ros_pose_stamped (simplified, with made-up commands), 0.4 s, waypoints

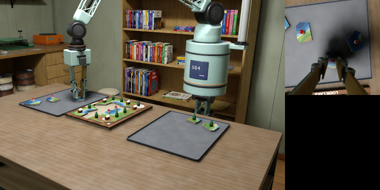R 775 -423 842, 0 0 -100, -97 26 0, 29. Camera 1838 663 1298, -81 -51 -29, -54 84 2
pose: {position: {x: 0.7750, y: -0.4227, z: 0.8416}, orientation: {x: 0.610, y: -0.792, z: 0.002, w: 0.000}}
gripper: {position: 0.0294}

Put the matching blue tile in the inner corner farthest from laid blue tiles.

pose: {position: {x: 0.7750, y: -0.4228, z: 0.8416}, orientation: {x: 0.611, y: -0.792, z: 0.000, w: -0.003}}
gripper: {position: 0.0004}
